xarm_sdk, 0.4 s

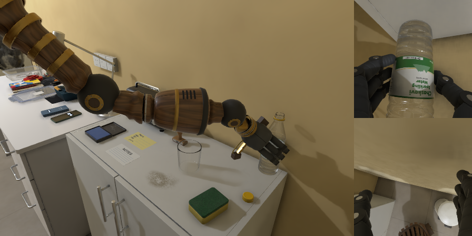R 461 -379 394, 52 -19 -83, -46 -88 -9, 126, tips 0 -75 145, 23 74 147, 0 74 147, -23 74 147. L 792 351 86, 68 26 -68, -36 93 0, 56, tips 0 37 145, 23 -34 147, 0 -37 147, -23 -33 147. Camera 483 -253 503, 1 89 -45, 100 -1 0
right.set_servo_cartesian([461.0, -379.3, 393.7, -174.1, -33.5, -30.7])
right.set_gripper_position(850)
right.move_thumb(0.0, -75.3, 145.1)
right.move_index(23.0, 73.6, 146.7)
right.move_middle(0.0, 73.6, 146.7)
right.move_ring(-23.0, 73.6, 146.7)
left.set_servo_cartesian([792.2, 350.7, 86.2, 179.8, 46.9, -159.0])
left.set_gripper_position(375)
left.move_thumb(0.0, 36.6, 144.9)
left.move_index(23.0, -34.4, 146.7)
left.move_middle(0.0, -36.7, 147.1)
left.move_ring(-23.0, -32.8, 146.5)

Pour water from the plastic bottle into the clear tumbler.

right.set_servo_cartesian([460.8, -379.7, 393.5, -174.1, -33.5, -30.6])
left.set_servo_cartesian([792.9, 349.6, 85.5, 179.8, 47.0, -159.0])
left.set_gripper_position(263)
left.move_thumb(0.0, 11.5, 138.2)
left.move_index(23.0, -18.8, 143.7)
left.move_middle(0.0, -19.6, 144.1)
left.move_ring(-23.0, -18.1, 143.5)
